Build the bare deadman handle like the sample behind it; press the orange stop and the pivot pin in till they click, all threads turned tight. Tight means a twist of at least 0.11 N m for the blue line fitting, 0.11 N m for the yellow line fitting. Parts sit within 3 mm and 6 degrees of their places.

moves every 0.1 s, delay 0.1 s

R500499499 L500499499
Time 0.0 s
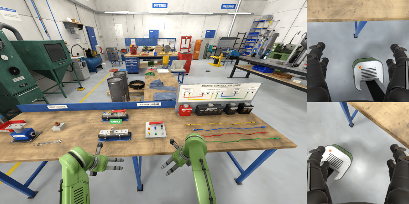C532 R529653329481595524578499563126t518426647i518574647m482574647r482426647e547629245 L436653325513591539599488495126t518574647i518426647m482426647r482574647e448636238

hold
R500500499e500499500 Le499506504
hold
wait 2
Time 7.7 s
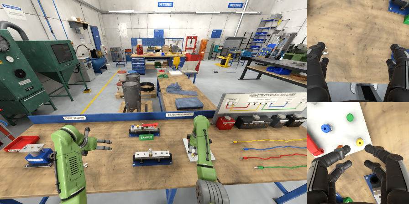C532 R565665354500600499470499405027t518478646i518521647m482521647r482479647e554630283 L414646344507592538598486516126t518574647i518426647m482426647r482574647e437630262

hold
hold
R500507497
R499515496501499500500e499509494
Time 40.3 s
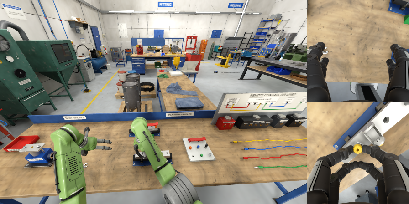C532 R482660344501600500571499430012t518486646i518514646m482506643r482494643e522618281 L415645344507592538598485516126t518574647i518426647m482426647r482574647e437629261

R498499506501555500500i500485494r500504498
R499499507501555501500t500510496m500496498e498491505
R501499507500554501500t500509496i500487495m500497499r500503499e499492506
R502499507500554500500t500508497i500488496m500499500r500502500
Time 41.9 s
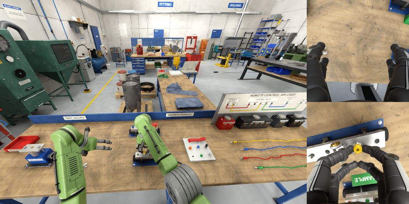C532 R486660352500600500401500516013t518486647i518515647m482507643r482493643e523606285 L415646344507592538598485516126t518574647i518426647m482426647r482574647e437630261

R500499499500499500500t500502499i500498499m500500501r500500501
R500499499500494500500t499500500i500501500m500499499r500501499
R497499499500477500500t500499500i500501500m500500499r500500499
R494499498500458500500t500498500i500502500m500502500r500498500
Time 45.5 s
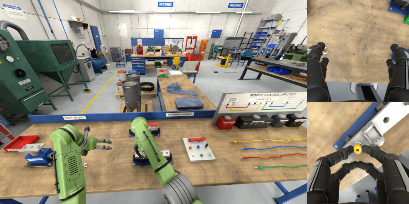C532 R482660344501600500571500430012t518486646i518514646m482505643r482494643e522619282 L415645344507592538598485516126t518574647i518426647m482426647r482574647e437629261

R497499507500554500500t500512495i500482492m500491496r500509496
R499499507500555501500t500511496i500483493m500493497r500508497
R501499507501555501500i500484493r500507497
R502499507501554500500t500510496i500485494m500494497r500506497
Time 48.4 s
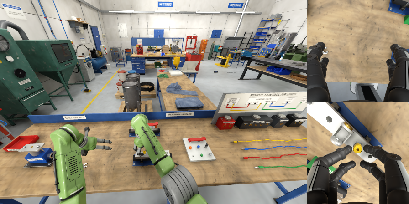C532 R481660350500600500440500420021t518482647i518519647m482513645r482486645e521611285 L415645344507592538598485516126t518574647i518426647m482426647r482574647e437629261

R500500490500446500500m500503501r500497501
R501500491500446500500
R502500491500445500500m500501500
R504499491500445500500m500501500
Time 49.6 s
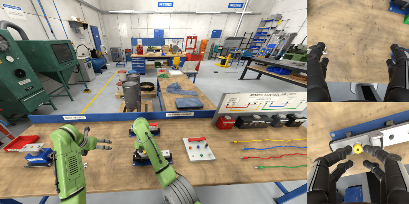C532 R484660343500600500598500482021t518482647i518519647m482519646r482482647e523622281 L415645344507592538598485516126t518574647i518426647m482426647r482574647e437629261

hold
Rt500503500i500497500m500498500r500503500
Rt500505500i500495500m500495500r500505500
Ri500495500
Rt500502499i500496499m500497499r500504499
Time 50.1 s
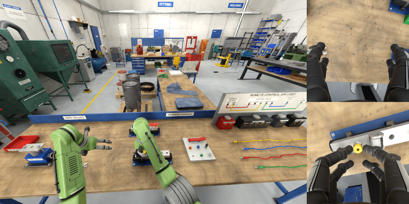C532 R484660343500600500598500482017t518484647i518517647m482517647r482484647e523622281 L415645344507592538598485516126t518574647i518426647m482426647r482574647e437629261

Rt500508496i500487494m500490495r500511495
Rt500513493i500480490m500482491r500518491
Rt500514494i500479490m500484492r500517492
R501499499500501500500t500515493i500478489m500487494r500513493
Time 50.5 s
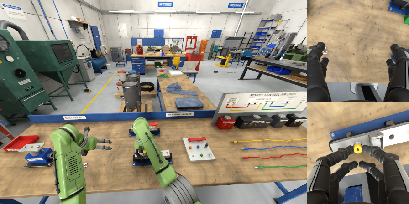C532 R484660343500600500598500482013t518486646i518515646m482507642r482494643e523622281 L414645344507592538598485516126t518574647i518426647m482426647r482574647e437629261

R500498499500506500500i500477489
R497498501500526500500
R494498502500548501500
R494498504500560500500
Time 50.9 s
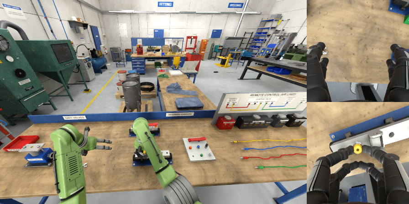C532 R483660343501600500591499459012t518486646i518514646m482506642r482495642e522619281 L415645344507592538598485516126t518574647i518426647m482426647r482574647e437629261

R495499506501562500500
R496499507501561500500
R498498508501562500500
R500498508500562500500e498488506
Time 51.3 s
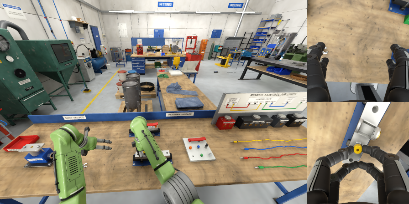C532 R481660346500600500538500407012t518486646i518514646m482506642r482495642e521615282 L415645344507592538598485516126t518574647i518426647m482426647r482574647e437629261

R502498508500562500500e499490506
R504498508501562500500
R506498507501562500500
R508498505501562500500
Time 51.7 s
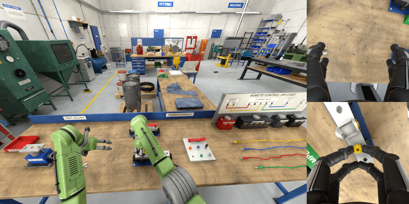C532 R481661350500600500443500418012t518486646i518514646m482506642r482495642e521610285 L415646344507592538598486516126t518574647i518426647m482426647r482574647e437630261

R509498504500562500500
R510498502500561500500
R510498501500558500500e504494500
R506498499500538500500e503499500
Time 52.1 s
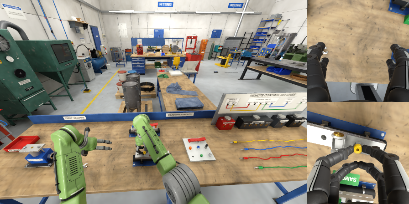C532 R484661351500600500402500480012t518486646i518514646m482506642r482495642e522606285 L415646344507592538598485516126t518574647i518426647m482426647r482574647e437630261

R503498499
hold
hold
R500498499500499500500t501512495i500483492m500490495r500510495
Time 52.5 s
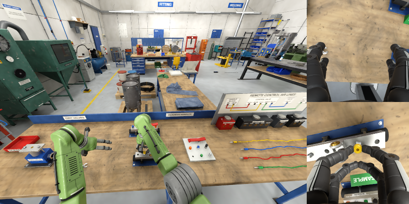C532 R485661352500600500401500513012t518486646i518514646m482506642r482495642e523606285 L415646344507592538598485516126t518574647i518426647m482426647r482574647e437630261

R500498499500495500500t500504499i500494498m500497499r500503499
R497498499500477501500t500499500i500501500m500501500r500499500
R494499498500458501500i500501500m500501500r500499500
R493499497500447500500t500499500i500502500m500502500r500499500
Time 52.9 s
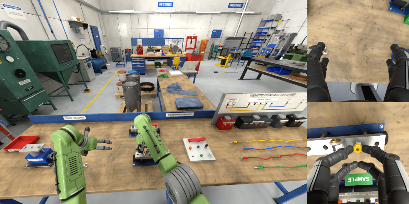C532 R484660352500600500400500492015t518484646i518516646m482507643r482493643e523607285 L414646344507592538598485516126t518574647i518426647m482426647r482574647e437630261

R494500495500445499500t500499500r500498500
R494500494500445500500
R495500493500445500500t500499499
R497500492500445500500m500503501r500496501
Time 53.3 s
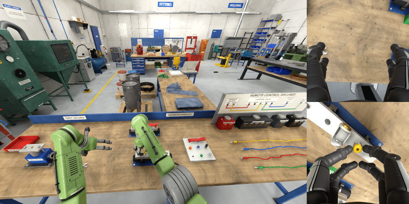C532 R481660350500600500434500425018t518483646i518517646m482509643r482492643e521610285 L415646344507592538598485516126t518574647i518426647m482426647r482574647e437630261

R499500491500445500500t500499500i500501500m500506502r500493502
R500500490500445500500m500508503r500492503
R501501490500445500500t500499501i500501500
R503501491500445500500i500501500m500504501r500496501
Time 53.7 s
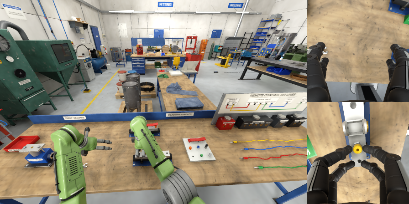C532 R480661346500600500516500401020t518482646i518518646m482516645r482484646e521615283 L415646344507592538598485516126t518574647i518426647m482426647r482574647e437630261

R504501492500449500500m500503501r500498501
R503500495500467500500r500498501e500511500 Le500499501
hold
R501499499500498500500
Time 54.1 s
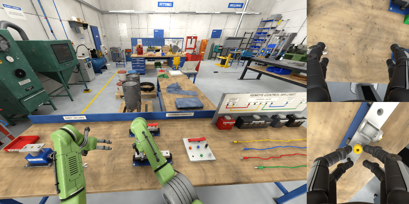C532 R481660345500600500560500420021t518481647i518519646m482518646r482481647e521619282 L414645344507592538598486516126t518574647i518426647m482426647r482574647e437629261

hold
Rt500503500i500498500m500498500r500503500
Rt500505500i500496500m500496500r500506500
Rt500505500i500496500m500495500
Rt500504500i500495500m500495500r500504500
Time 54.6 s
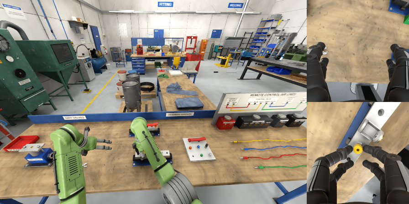C532 R481660345500600500560500420017t518484647i518517646m482517646r482484647e521619282 L415645344507592538598485516126t518574647i518426647m482426647r482574647e437629261

Rt500506497i500491497m500492497r500509496
Rt500518491i500475487m500477488r500524487
Rt500525486i500464478m500469480r500533479
R501499499500501500500t500522488i500468482m500477486r500523486
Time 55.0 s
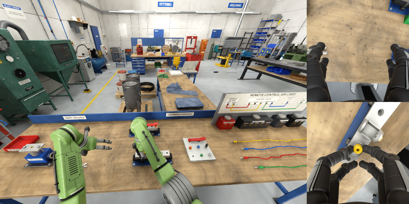C532 R481660345500600500560500420012t518487646i518515646m482506643r482495643e521619282 L415645344507592538598485516126t518574647i518426647m482426647r482574647e437629261

R501499499500505500500t500522489m500478488r500522487
R500498502500521500500i500469483
R499498504500537500500
R499499505500546500500r500521488
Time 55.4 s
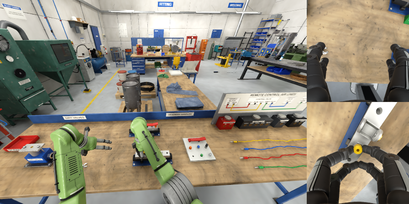C532 R481660345500600500551500414011t518487646i518514646m482506643r482496642e521618282 L415645344507592538598485516126t518574647i518426647m482426647r482574647e437629261

R500499506500547500500
R501498505501544500500t501521490i500470485m500480489
R502498504501538500500r500520489
R502499503500531500500t501520490i500471485
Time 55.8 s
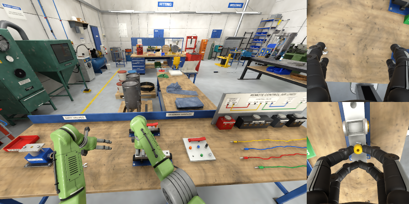C532 R480660348500600500489500401011t517487646i518514646m482506643r482496643e521613284 L415645344507592538598485516126t518574647i518426647m482426647r482574647e437629261

R502499503500524500500i500472485m500481489r500519489
R502499502500519500500t502519491i500473486m500482490r500518490
R502499501501515501500i499474487m500483491
R502499500500509501500i499474487r500517491
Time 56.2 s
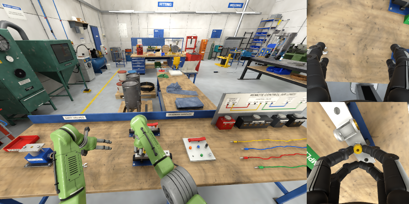C532 R481660349501600500455500411011t517487646i518514646m482506643r482496643e521611285 L415645344507592538598485516126t518574647i518426647m482426647r482574647e437629261

R501499499500504500500t502518492i499474487
Ri499475487m500484491
Ri499475488r500516491
Rt501514494i499481492m500488494r500512494
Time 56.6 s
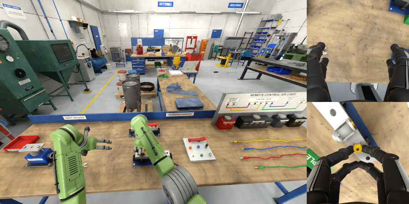C532 R481660350500600500447500415011t518487646i518514646m482506643r482496643e521611284 L415645344507592538598485516126t518574647i518426647m482426647r482574647e438629261

Rt500505498i500493498m500496498r500504498
R503499498t500499500i500501500m500501500r500499500
Rt500499500i500501500m500501500r500499500
Rt500498500i500501500m500501500r500499500
Rt500498500i500502500m500502500r500498500
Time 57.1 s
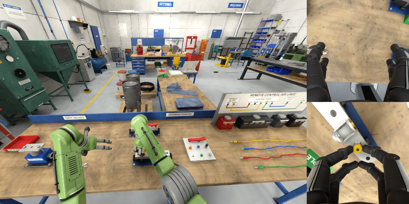C532 R481660350500600500447500415017t518484647i518517647m482508644r482493644e521611285 L415645344507592538598485516126t518574647i518426647m482426647r482574647e437629261

Rt500497500i500503500m500503500r500497500
hold
Ri500501499m500505501r500493501
Rt501500500i500500499m500506502r500492502
R501498499t501500500i500501500m500506502r500492502
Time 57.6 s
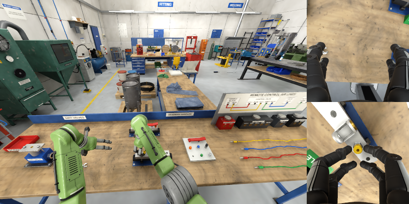C532 R481660350500600500447500415022t518481647i518519646m482513644r482488644e521611285 L415645344507592538598485516126t518574647i518426647m482426647r482574647e437629261

R501491499i500500501m500505502r500495502
R503483499r500497501
R510477501500499500500r500498501
R522475503500497500500
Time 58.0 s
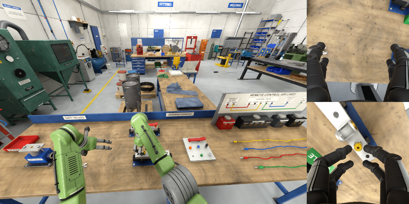C532 R482655350500600500448500415022t518481647i518519647m482518646r482482646e521608285 L415645344507592538598485516126t518574647i518426647m482426647r482574647e437629261

R538476506500495500500m500501500
R552480508500494500500
R560486510500493500500
R563491511500492500500
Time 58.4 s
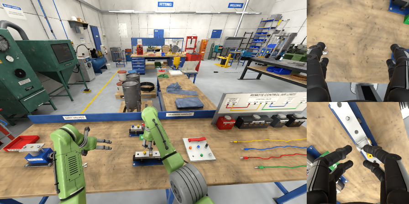C532 R498647353500600500453500411022t518481647i518519647m482519646r482481647e527605284 L415645344508592538598485516126t518574647i518426647m482426647r482574647e438629261

R564494511500492499500
R563497510500492499500
R563500510500492499500
R563503510500492500500
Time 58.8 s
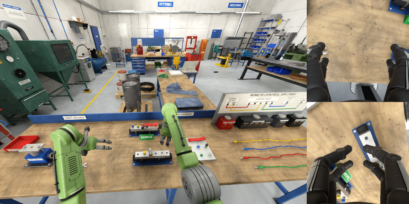C532 R523645357500600500464500407022t518481647i518519647m482519646r482481647e537605285 L414645344507592538598485516126t518574647i518426647m482426647r482574647e437629261

R563505511500493499500e523499507
R562507510500493499500e523498508
R562511510500492499500e513498505 Le499504503
R560515510500492500500
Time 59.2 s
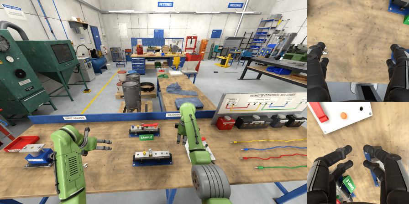C532 R549649362500600499474499403022t518481647i518519647m482519646r482481647e547607287 L414646344507592538598485516126t518574647i518426647m482426647r482574647e437629261

R558519510501493500500
R555524510501494499500
R545530507501495499500
R533532505501496499500
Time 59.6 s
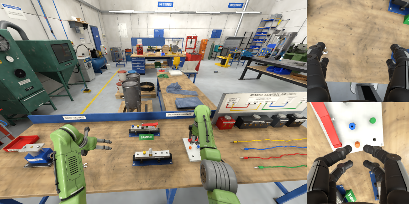C532 R572657366499600499484499401022t518481647i518519647m482519646r482481647e556609291 L414645344507592538598486516126t518574647i518426647m482426647r482574647e437630261

R518528502501497499500
R507520501
R501510500
hold
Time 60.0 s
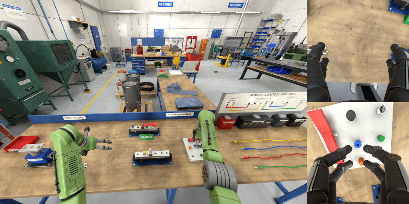C532 R579667367500600499488499401022t518481647i518519647m482519646r482481647e560615293 L414645344507592538598486516126t518574647i518426647m482426647r482574647e437630261

R499500499
hold
Rt500497500i500503500m500502500r500497500
R499504499m500503500
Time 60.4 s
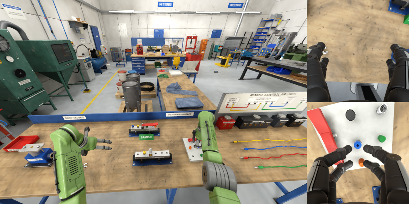C532 R579668367500600500487500401022t518481647i518519647m482519646r482481647e560616293 L414645344507592538598486516126t518574647i518426647m482426647r482574647e437630261

R498509498
R498512498
R499512499
R500511499
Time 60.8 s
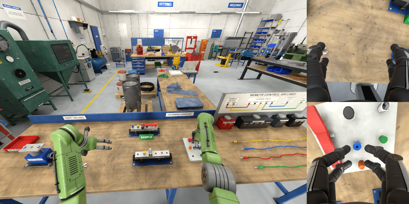C532 R579672367500600500487500401027t518478647i518522647m482522646r482478647e560618292 L414645344507592538598486516126t518574647i518426647m482426647r482574647e437630261

R500509499
R500505499
hold
R500499499
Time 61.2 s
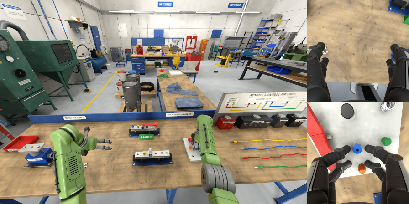C532 R579675367500600500487500401027t518478647i518522647m482522646r482478647e560619292 L414645344507592538598486516126t518574647i518426647m482426647r482574647e437630261

hold
hold
hold
R499499499
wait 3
Rt500505500i500494500m500495500r500505500
Rm500490500
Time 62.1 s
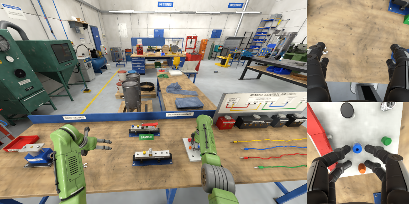C532 R579675367500600500487500401027t518478647i518521647m482522646r482478647e560619292 L414645344507592538598486516126t518574647i518426647m482426647r482574647e437630261

Rt500505500i500494500m500495500r500505500
Rt500505500i500494500m500495500r500505500
Rt500505500m500497500r500505500
Rt500503499i500494498m500496499r500504499
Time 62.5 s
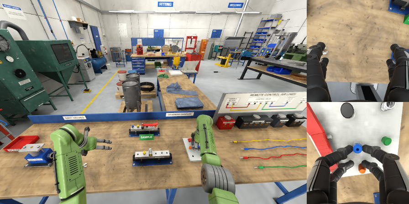C532 R579675367500600500487500401015t518484647i518516648m482514647r482485647e560619292 L414645344507592538598486516126t518574647i518426647m482426647r482574647e437630261

Rt500507497i500488495m500490496r500509496
Rt500511494i500482491m500486493r500513493
Ri500483492m500488494
Rt500513495i500482493m500491497r500509497
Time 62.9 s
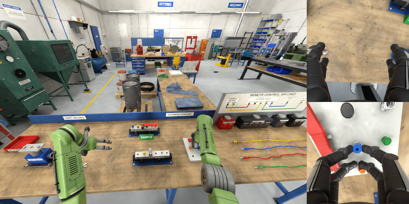C532 R579675367500600500487500401013t518485646i518513646m482505643r482493643e560619292 L414645344507592538598486516126t518574647i518426647m482426647r482574647e437630261

R499495499i500483493r500508497
R499488499m500492497
R498479498
R495471497500498500500
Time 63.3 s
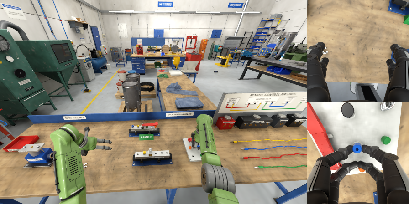C532 R578673367500600500487500401012t518485647i518513646m482505644r482493643e560618292 L414645344507592538598486516126t518574647i518426647m482426647r482574647e437630261

R485465495500495500500
R472460492500490500500e489490498 Le500499501
R459461489500486500500e483491496
R449466487499482500500e480486492 Le500499500
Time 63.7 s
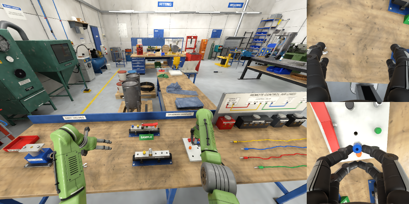C532 R570658365500600501497501400012t518485647i518513646m482505644r482493643e555613290 L414645344507592538598486516126t518574647i518426647m482426647r482574647e437629261

R443472486499480500500
R440479485499478501500
R438484484499478501500
R438487484499477501500
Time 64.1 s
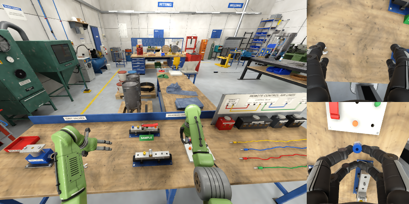C532 R551650361501600501521501402012t518485647i518513646m482505644r482493643e548611287 L414647344507592538598486516126t518574647i518426647m482426647r482574647e437631261

R437490483499477501500
R437493483499477501500
R437496483500477500500
R437499484500477500500
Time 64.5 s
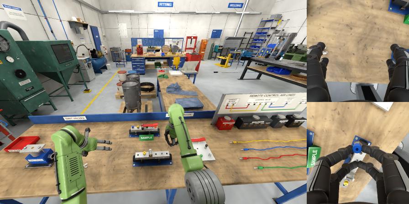C532 R522645354500600500555500416012t518485647i518513646m482505644r482493643e537608282 L414647344507592538598486516126t518574647i518426647m482426647r482574647e437631261

R438501484500477501500
R438504485499477501500
R439507485500477501500
R440511485500477501500
